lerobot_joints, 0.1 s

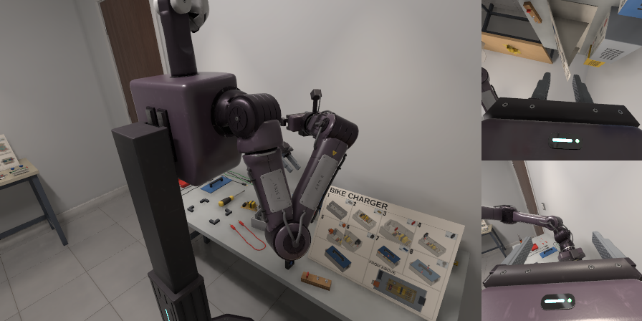R joints -8 18 33 145 -78 10 -120, 385 -115 1333, 49 87 -7, 87 -50 -4, 110. L joints 60 33 -79 86 -47 22 49, 469 -62 1084, -15 -83 -54, 98 -7 -16, 40. Torso joints 926. Base. Camera -365 -637 1586, 62 67 -41, 70 -71 -9
{"right_j1.pos": -8.1, "right_j2.pos": 18.1, "right_j3.pos": 32.6, "right_j4.pos": 144.5, "right_j5.pos": -78.1, "right_j6.pos": 10.2, "right_j7.pos": -119.8, "right_grip.pos": 100, "left_j1.pos": 60.4, "left_j2.pos": 33.0, "left_j3.pos": -79.4, "left_j4.pos": 86.1, "left_j5.pos": -46.6, "left_j6.pos": 22.2, "left_j7.pos": 49.2, "left_grip.pos": 37, "t1.pos": 926.4, "forward.pos": 0.0, "left.pos": 0.0, "turn_left.pos": 0.0}

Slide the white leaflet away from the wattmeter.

{"right_j1.pos": -8.2, "right_j2.pos": 18.0, "right_j3.pos": 32.7, "right_j4.pos": 144.5, "right_j5.pos": -78.1, "right_j6.pos": 10.3, "right_j7.pos": -119.9, "right_grip.pos": 100, "left_j1.pos": 58.1, "left_j2.pos": 22.0, "left_j3.pos": -78.8, "left_j4.pos": 71.4, "left_j5.pos": -47.9, "left_j6.pos": 27.6, "left_j7.pos": 56.1, "left_grip.pos": 37, "t1.pos": 926.5, "forward.pos": 0.0, "left.pos": 0.0, "turn_left.pos": 0.0}
